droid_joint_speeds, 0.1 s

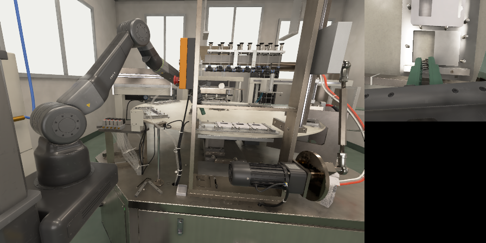R joints 31 50 61 -22 55 -119, 583 -462 401, 7 -40 -91, -99 -15 -1, 11. Torso joints 540. Camera -408 -424 574, 97 8 -23, 9 -100 3

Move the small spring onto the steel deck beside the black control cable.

[-0.19, -0.20, 0.12, -0.09, 0.37, 0.88, 0.92, 0.000]
